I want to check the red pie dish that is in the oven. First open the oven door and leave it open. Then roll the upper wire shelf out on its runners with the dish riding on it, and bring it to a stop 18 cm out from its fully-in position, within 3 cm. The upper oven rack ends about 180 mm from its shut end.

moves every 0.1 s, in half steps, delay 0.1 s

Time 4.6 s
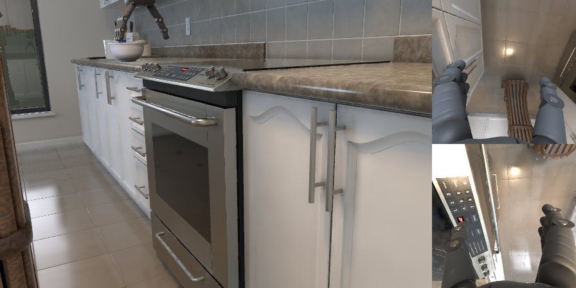C513 R440483572500600500411500454126t500425645i523574647m500574647r477574647e494402509 L240493548500600500589500546126t500576645i523426647m500426647r477426647e279451473

hold
E510498
E535493
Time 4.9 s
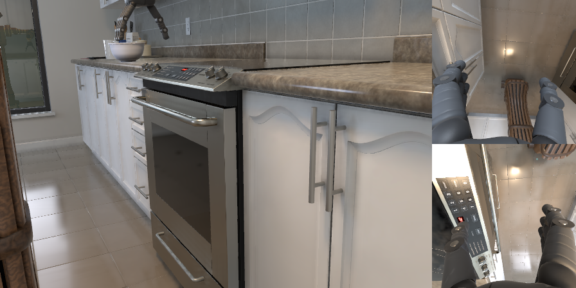C513 R440483572500600500411500454126t500425645i523574647m500574647r477574647e494402509 L240493548500600500589500546126t500576645i523426647m500426647r477426647e279451473

E568486
E597480
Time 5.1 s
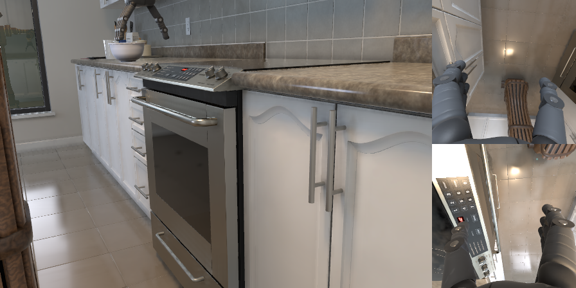C513 R440483572500600500411500454126t500425645i523574647m500574647r477574647e494402509 L240493548500600500589500546126t500576645i523426647m500426647r477426647e279451473

E611476
E606477
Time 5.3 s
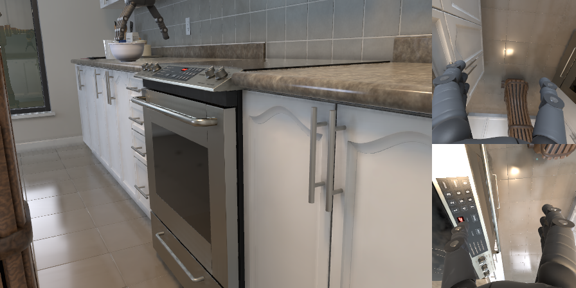C513 R440483572500600500411500454126t500425645i523574647m500574647r477574647e494402509 L240493548500600500589500546126t500576645i523426647m500426647r477426647e279451473

E583482
hold
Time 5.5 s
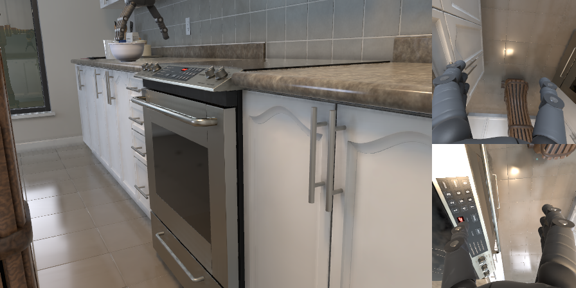C513 R440483572500600500411500454126t500425645i523574647m500574647r477574647e494402509 L240493548500600500589500546126t500576645i523426647m500426647r477426647e279451473

hold
hold
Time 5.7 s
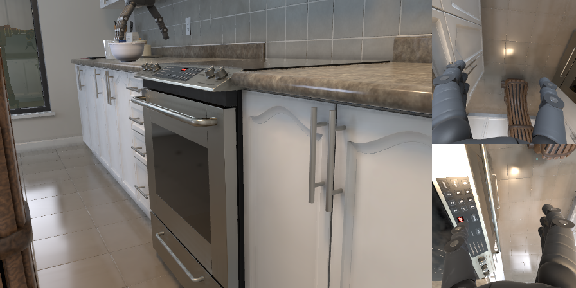C513 R440483572500600500411500454126t500425645i523574647m500574647r477574647e494402509 L240493548500600500589500546126t500576645i523426647m500426647r477426647e279451473

hold
hold
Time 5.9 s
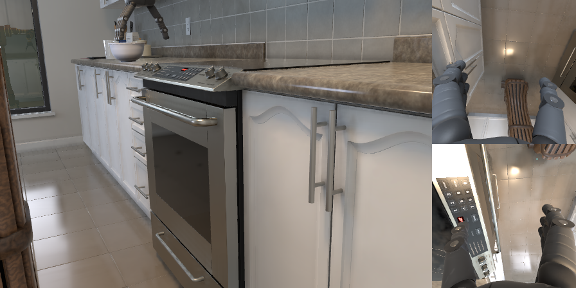C513 R440483572500600500411500454126t500425645i523574647m500574647r477574647e494402509 L240493548500600500589500546126t500576645i523426647m500426647r477426647e279451473

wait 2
R500508500502500498500t500505500i500494500m500494500r500494500e501566488
R496518502503500494500t500512500i500488500m500488500r500488500e491632477
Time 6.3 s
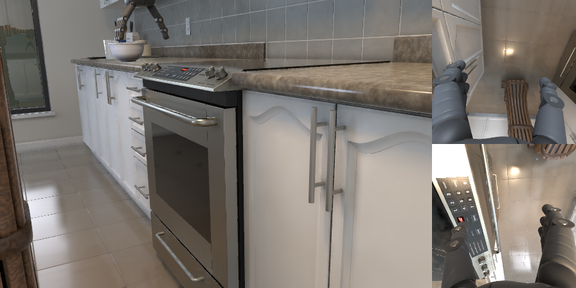C513 R440483572500600500411500454126t500425645i523574647m500574647r477574647e494402509 L240493548500600500589500546126t500576645i523426647m500426647r477426647e279451473

R490522503503500494500i500489500m500489500r500489500
R487520505503500494500t500509499i500490499m500490499r500490499
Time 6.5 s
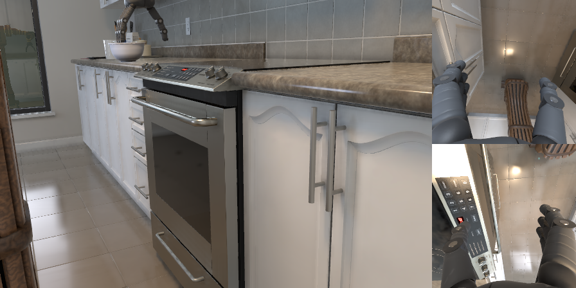C513 R440485572502600501411502454119t500430646i523567647m500567647r477567647e494416506 L240493548500600500589500546126t500576645i523426647m500426647r477426647e279450473

R485528506505500491500t500507499i500490499m500490499r500490499
R481542506508500487500t500506500i500489500m500489500r500489500
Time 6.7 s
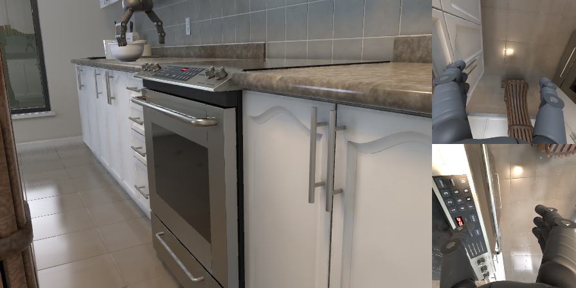C513 R439488572504600502411504454106t500436645i523560647m500560647r477560647e491427505 L241493548500600500589500546126t500576645i523426647m500426647r477426647e279450473

R477550507508500485500t500507500i500488500m500488500r500488500
R477556509508500485500t500507500i500487500m500487500r500487500 L500498498
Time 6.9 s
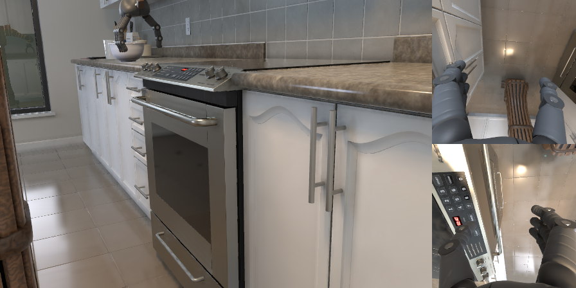C513 R437492573508600504411509454096t500440645i523554646m500554646r477554646e485440504 L240493548500600500589500546126t500576645i523426647m500426647r477426647e279451473

R474566513510500481500t500508500i500488500m500488500r500488500
R474574515513500477500t500509500i500488500m500488500r500488500
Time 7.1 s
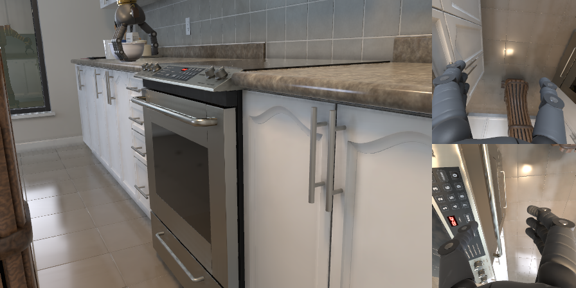C513 R434498574514599507412515455085t500443645i523546647m500546647r477546647e476453502 L240493548500600500589500546126t500576645i523426647m500426647r477426647e279451473

R476578517515500474500t500510500i500488500m500488500r500488500
R483580522516502470500t500510500i500490500m500490500r500490500
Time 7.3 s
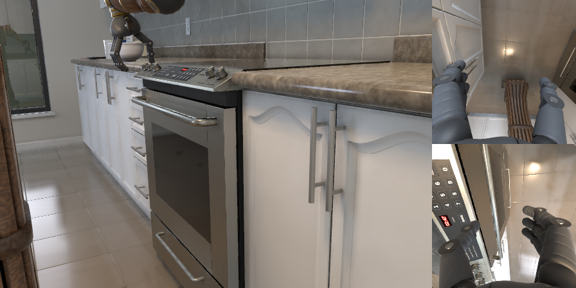C513 R431507576522597511414524456074t500447645i523539647m500539647r477539647e465465499 L240493548500600500589500546126t500576645i523426647m500426647r477426647e279451473

R493576525516500470500t500511500i500495500m500495500r500495500
R503570529516500470500t500510500i500496500m500496500r500496500
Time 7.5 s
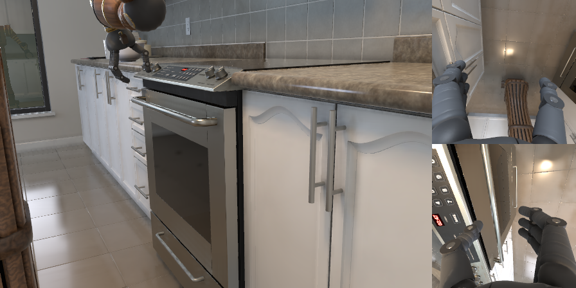C513 R429516579532593516417536458062t500453645i523533647m500533647r477533647e452474496 L240493548500600500589500546126t500576645i523426647m500426647r477426647e279451473

R512564532518500470500t500511500i500498500m500498500r500498500
R518560532518498470500t500501500i500499500m500499500r500499500
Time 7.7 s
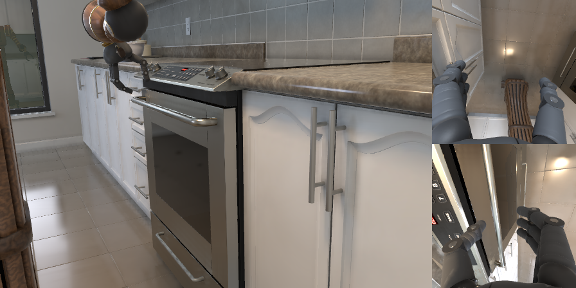C513 R430523582543588521421547460054t500459645i523531647m500531647r477531647e443478493 L240493548500600500589500546126t500576645i523426647m500426647r477426647e279451473

R520558533516498470500t500507498i500495499m500495499r500495499
R520556533516500472500t500505499i500499500m500499500r500499500
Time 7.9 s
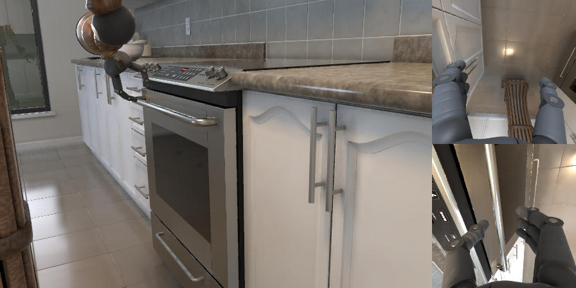C513 R431530586552581526428558463049t500463645i523530647m500530647r477530647e436481492 L240493548500600500589500546126t500576645i523426647m500426647r477426647e279451473

R523548529513498477500t500505500
R525538523510498483500t500503500i500499500m500499500r500499500
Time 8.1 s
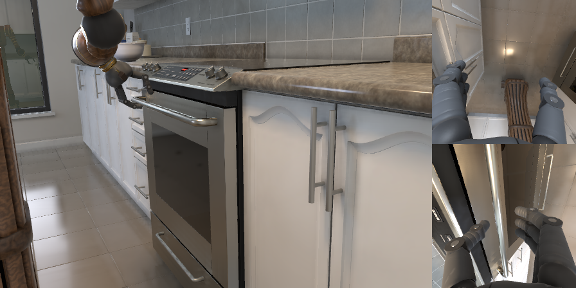C513 R433536589561574530434568467044t500466645i523527646m500527646r477527646e430481493 L240493548500600500589500546126t500576645i523426647m500426647r477426647e279451473

R530530520t500510498i500495499m500495499r500495499
R534524518t500502500i500501500m500501500r500501500
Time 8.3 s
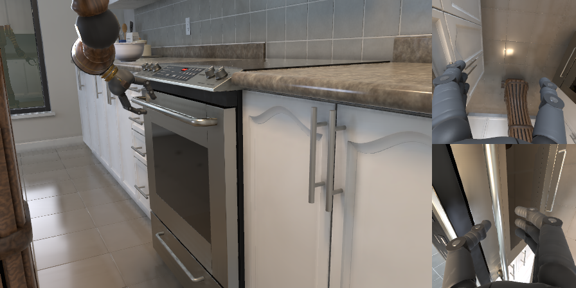C513 R436540592566568533439573469042t500468645i523528646m500528646r477528646e427481495 L240493548500600500589500546126t500576645i523426647m500426647r477426647e279451473

R534518516502500500500
R529516514t500500501i500500501m500500501r500500501
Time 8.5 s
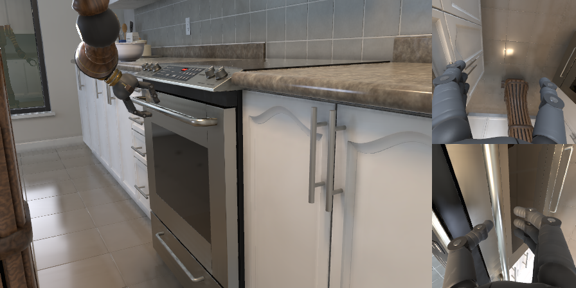C513 R440543594566567533440574469036t500472644i523525646m500525646r477525646e428480497 L240493548500600500589500546126t500576645i523426647m500426647r477426647e279451473

R525514511t500509500i500490500m500490500r500490500
R523514511t500511500i500488500m500488500r500488500
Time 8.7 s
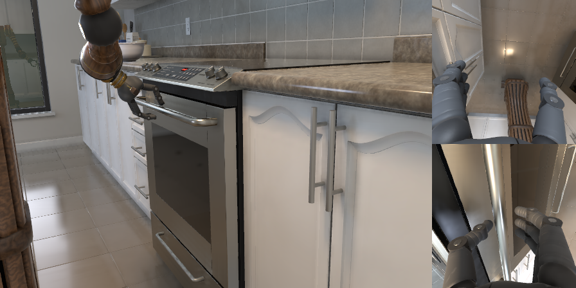C513 R443545596566567533440574470039t500471645i523528647m500528647r477528647e429479498 L240493548500600500589500546126t500576645i523426647m500426647r477426647e279451473

R515510508t500511500i500488500m500488500r500488500
Rt500511500i500495500m500495500r500495500
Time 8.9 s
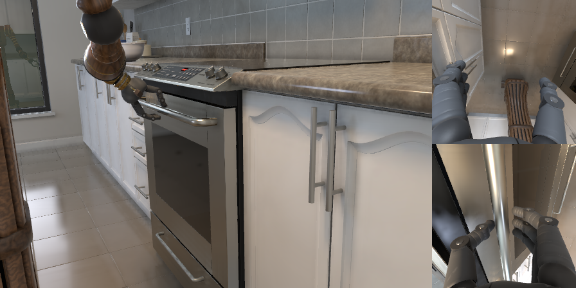C513 R445547597566567534440574470026t500476645i523520647m500520647r477520647e429479500 L240493548500600500589500546126t500576645i523426647m500426647r477426647e279451473

Rt500504500i500495500m500495500r500495500
Rt500499500i500498500m500498500r500498500
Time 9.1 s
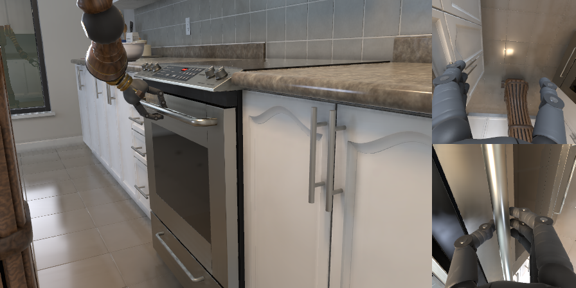C513 R446547598566567534440574470015t500482645i523515647m500515647r477515647e429478500 L240493548500600500589500546126t500576645i523426647m500426647r477426647e279451473

Rt500505498i500496499m500496499r500496499
Rt500514494i500493497m500493497r500493497
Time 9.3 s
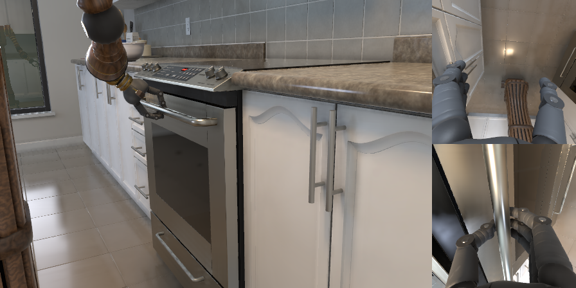C513 R446547597566567534440574470013t500483645i523513647m500513647r477513647e429478500 L240493548500600500589500546126t500576645i523426647m500426647r477426647e279451473

Rt500522489i500489495m500489495r500489495
Rt500521489
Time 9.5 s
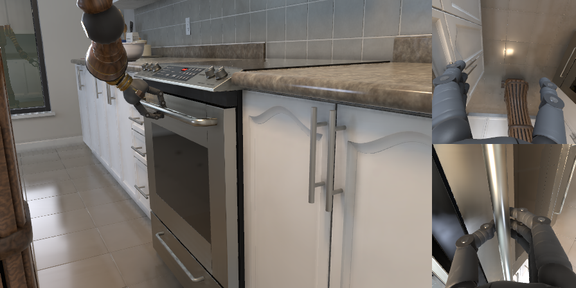C513 R446547598566567534440574470009t500484644i523511646m500511646r477511646e430478500 L240493548500600500589500546126t500576645i523426647m500426647r477426647e279451473

Rt500518491i500492497m500492497r500492497
R485500492t500518491i500492497m500492497r500492497
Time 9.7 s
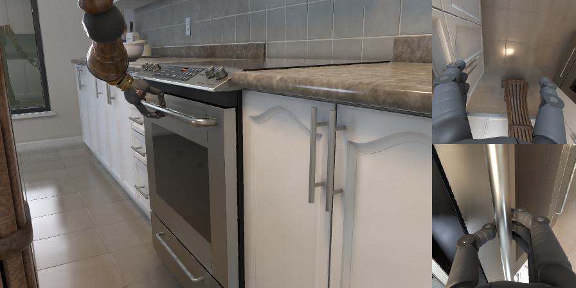C513 R447547598566567534440574470002t500488642i523508644m500508644r477508644e430478501 L241493548500600500589500546126t500576645i523426647m500426647r477426647e279451473

R474502485
R459504477498500502500t500518491
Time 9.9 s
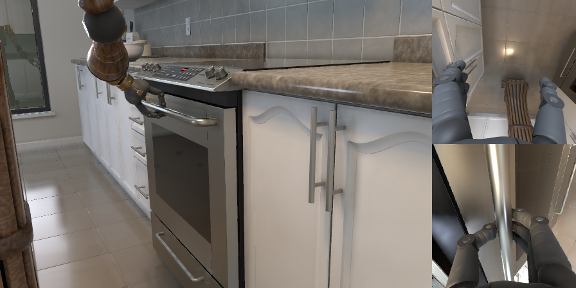C513 R447547598566567534440574470001t500489642i523507644m500507644r477507644e430478500 L241493548500600500589500546126t500576645i523426647m500426647r477426647e279451473

R445506471498500504500
R434510466
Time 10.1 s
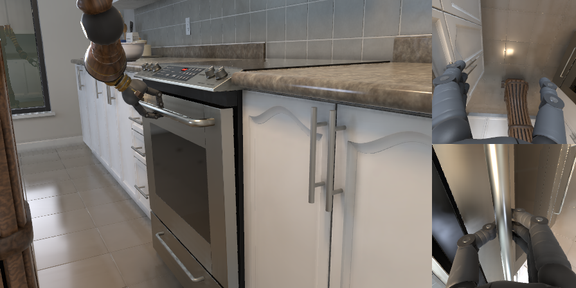C513 R444548596566567533440574469000t500489642i523507644m500507644r477507644e428479499 L241493548500600500589500546126t500576645i523426647m500426647r477426647e279451473

R426512461500500504500t500519491
R417518456497500506500
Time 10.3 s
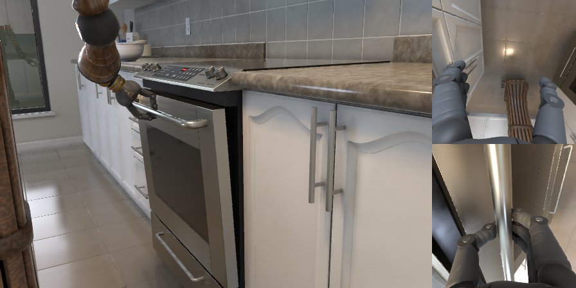C513 R439549594565568533439573469000t500489642i523506644m500506644r477506644e426480497 L241493548500600500589500546126t500576645i523426647m500426647r477426647e279451473

R409522453497500506500m500493497r500493497
R405528452497500506500i500493497
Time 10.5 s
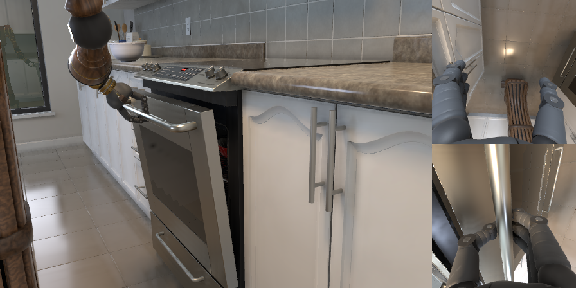C513 R431551590564569533438572469000t500490642i523506644m500506644r477506644e422482495 L241493548500600500589500546126t500576645i523426647m500426647r477426647e279451473

R405532452497500506500m500493497
R407534452497500506500m500492497
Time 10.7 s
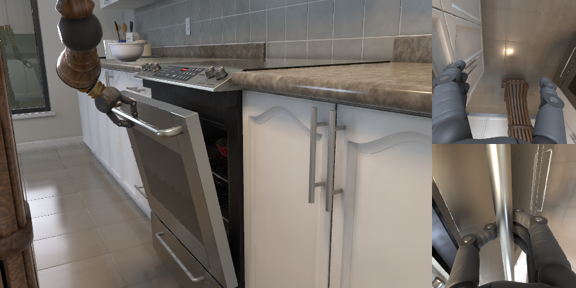C513 R422554585563571532437571468000t500491642i523505644m500506644r477505644e416483492 L241493548500600500589500546126t500576645i523426647m500426647r477426647e279451473

R411536455497500506500r500493498
R417536458497500506500t500516492
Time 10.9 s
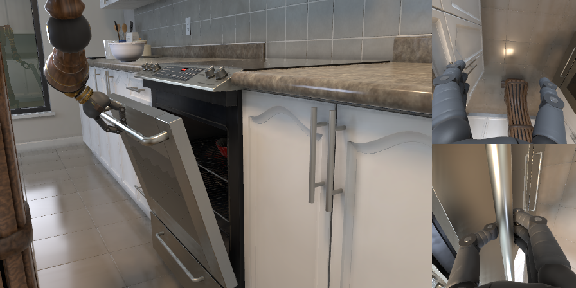C513 R413558580562572531436569467000t500492642i523505644m500506644r477505644e410483490 L241493548500600500589500546126t500576645i523426647m500426647r477426647e279451473

R424536461497500506500t500514493i500494498m500493497r500494498
R437530468t500506497i500497499m500497499r500498499
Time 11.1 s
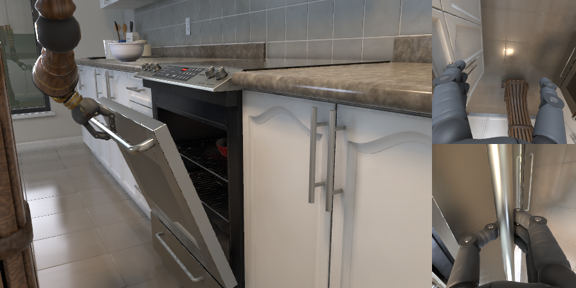C513 R405562576560574530434568467000t500492642i523504644m500506644r477504644e405483489 L241493548500600500589500546126t500576645i523426647m500426647r477426647e279451473

R451520476500500504500t500499500i500501500m500501500r500501500
R466508484t500498500i500502500m500502500r500502500
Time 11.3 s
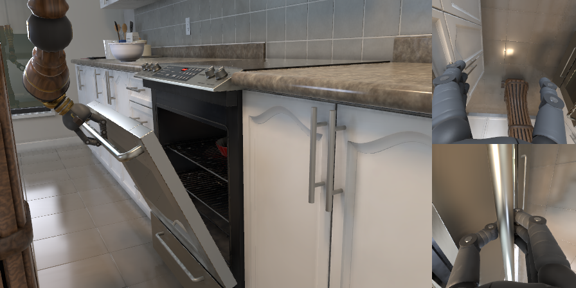C513 R399566573560575530434567466000t500492642i523504644m500506645r477504644e400482489 L240493548500600500589500546126t500576645i523426647m500426647r477426647e279451473

R477498489t500498500i500503500m500503500r500504500
R483494492t500499499i500504499m500504500r500504499
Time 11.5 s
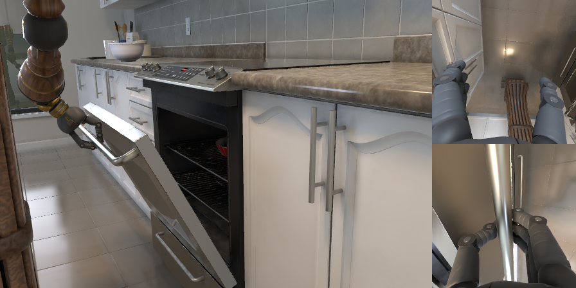C513 R396568572559575530433566466001t500488643i523506644m500507645r477506645e398481489 L240493548500600500589500546126t500576645i523426647m500426647r477426647e279451473

R485494494t500493500i500512501m500511501r500512501
R487494494t500491500i500515501m500511501r500515501
